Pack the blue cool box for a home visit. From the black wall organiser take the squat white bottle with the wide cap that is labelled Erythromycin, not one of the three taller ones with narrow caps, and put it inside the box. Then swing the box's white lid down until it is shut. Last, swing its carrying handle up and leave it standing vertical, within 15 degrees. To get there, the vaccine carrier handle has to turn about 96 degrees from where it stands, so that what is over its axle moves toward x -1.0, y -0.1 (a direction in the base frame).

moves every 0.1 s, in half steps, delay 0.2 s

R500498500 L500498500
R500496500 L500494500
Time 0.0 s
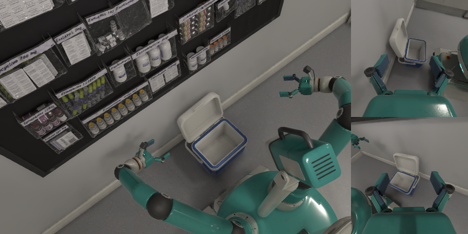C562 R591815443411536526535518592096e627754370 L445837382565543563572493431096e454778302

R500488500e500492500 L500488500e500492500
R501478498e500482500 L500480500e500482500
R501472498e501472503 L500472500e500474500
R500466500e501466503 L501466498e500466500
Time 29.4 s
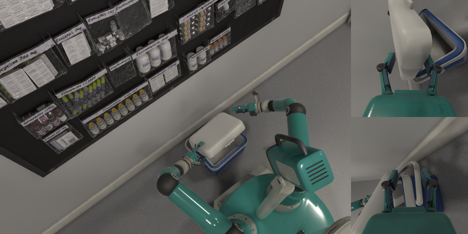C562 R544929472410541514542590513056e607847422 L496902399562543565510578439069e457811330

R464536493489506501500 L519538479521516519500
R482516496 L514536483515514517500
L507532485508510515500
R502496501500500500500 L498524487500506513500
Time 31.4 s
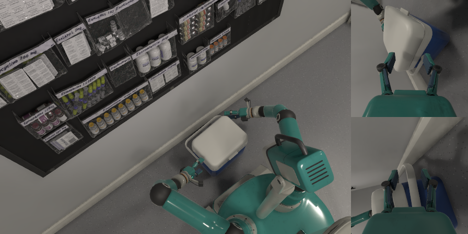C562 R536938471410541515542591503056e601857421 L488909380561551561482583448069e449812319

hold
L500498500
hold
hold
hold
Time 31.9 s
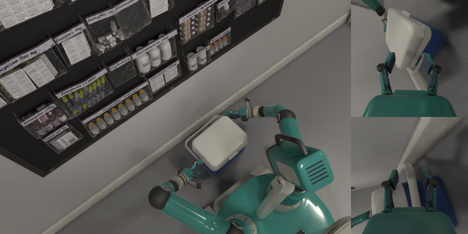C562 R536938471410541515542591503056e601857421 L487906378561551560482583448069e449809317

R500496500
R500494500
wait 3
R480506502501500503500
R460514506501500504500
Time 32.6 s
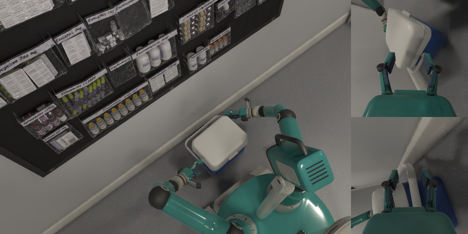C562 R536938471410541515542591503056e601856421 L487906378561551561482583448069e449809317

R449520507500502506500
R447518508502502507500 L500496500
R449512507503498505500
R454498506508494502500
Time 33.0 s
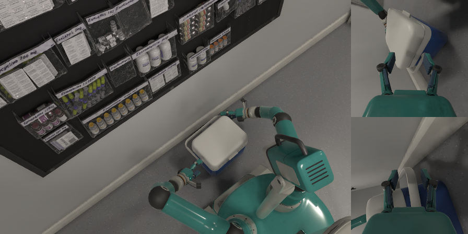C562 R527942472409538515538592503056e594867418 L487906378561551561482583448069e449809317

R470476503512490502500
R484456499517482499500
R494448498521478498500
R495448494523474499500
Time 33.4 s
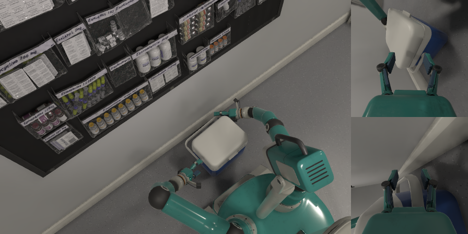C562 R519940473407535511536592512056e589869417 L487906378561551560482583448069e449809317

R497450491525474500500
R500452487527474500500
R502454486525474500500
R503454484525474500500
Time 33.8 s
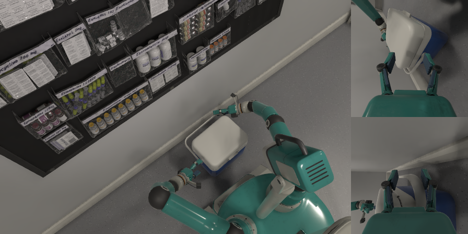C562 R518929472406535500533587536056e589861419 L487906378561551561482584448069e449809317

R506454481527474502500
R509458480527474502500
R509460478525476502500
R510460476524476503500
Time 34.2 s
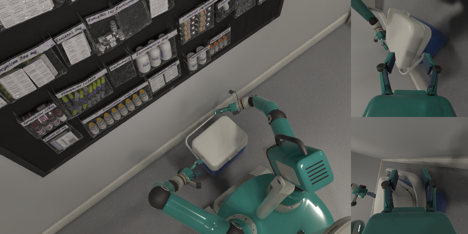C562 R520919468408536487521576561056e590853421 L487906378561551561482584448069e449809317

R513462473526474504500
R515464471526474504500
R516466469526474504500
R518470470526476504497
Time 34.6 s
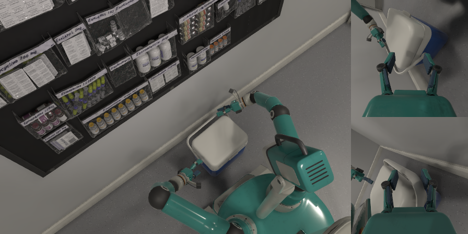C562 R522912463410537479509564576056e593843423 L487906378561551561482584448069e449809317

R520472471526476504500
R522474469526474504495
R523476467526474504500
R525478468525474506495
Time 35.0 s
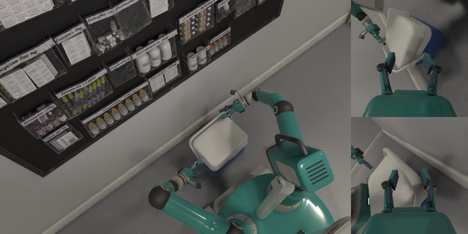C562 R527906457413540470492547588052e595834423 L487906378561551561482584448069e449809317

R526480471523474505500
R526484471524474503494
R528486471525474506500
R528490471523474505495
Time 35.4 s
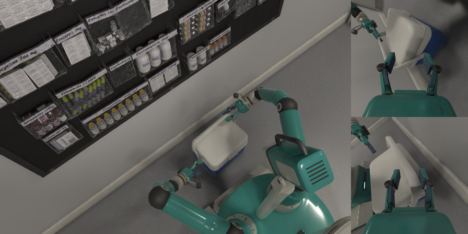C562 R532902450419543462472529592045e598827422 L487906378561551561482584448069e449809317

R527492473522476505500
R524494476520478504497
R521496481516482503500
R516496484514486502497
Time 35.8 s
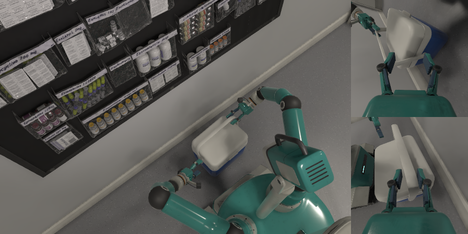C562 R538900443425548455454511588035e600821421 L487906378561551561482584448069e449809317

R515498486512486502500
R515498486510486501500
R509498492506492500500
hold
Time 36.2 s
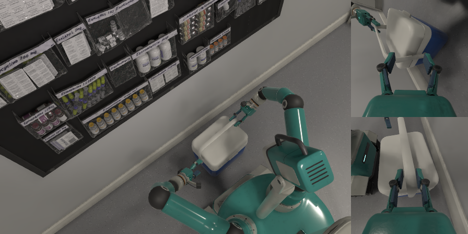C562 R542900440429551452444501583031e601819421 L487906378561551561482583448069e449809317

hold
hold
R500496500500500500529
hold
hold
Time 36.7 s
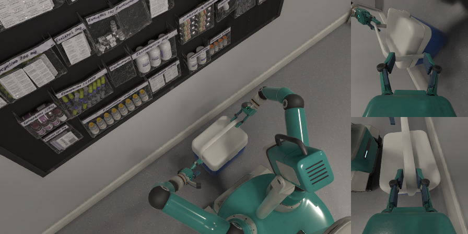C562 R542900439430552451442500582031e601818421 L487906378561551561482583448069e449809317

hold
hold
hold
R505494504
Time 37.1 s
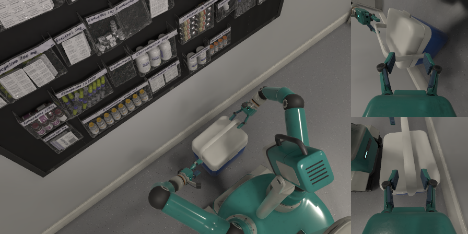C562 R542900439430552451442500582060e601818421 L487906378561551561482583448069e449809317

R515486511
R529476520
R541468528
R547464532
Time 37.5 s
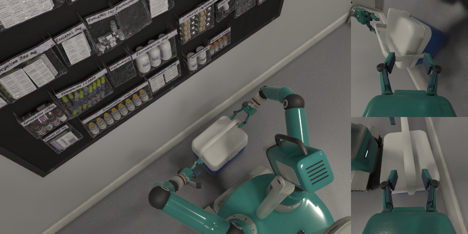C562 R545898441430552451442500582060e603818420 L487906378561551561482583448069e449809317

R547462532
R540466527
R529474520
R519484512
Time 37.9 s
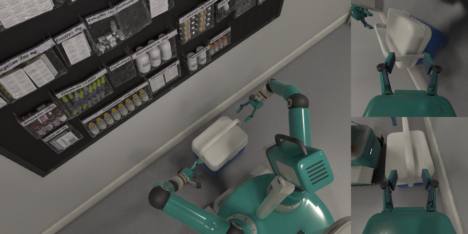C562 R556890449430553451443500582060e607817420 L487906378561551561482584448069e449809317

R509492505
hold
hold
hold
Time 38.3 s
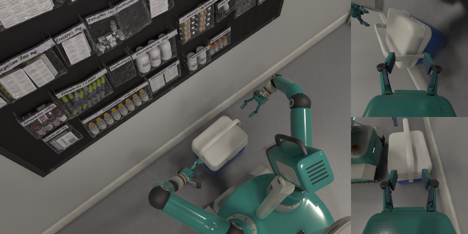C562 R558888450430553451442500582060e608817420 L487906378561551561482583448069e449809317

hold
hold
hold
hold
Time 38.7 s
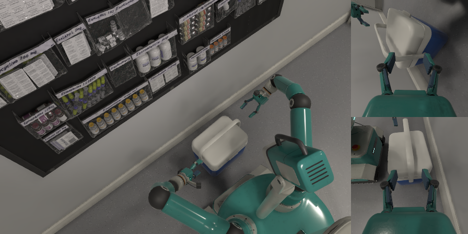C562 R558889450430552451442500582060e608817420 L487906378561551561482583448069e449809317

hold
hold
hold
hold
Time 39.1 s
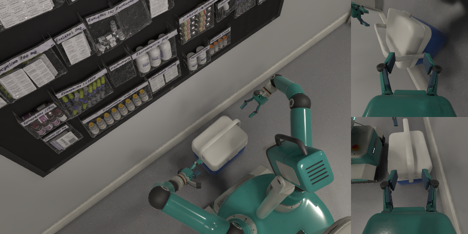C562 R558889450430552451442500582060e608817420 L487906378561551561482583448069e449809317

done
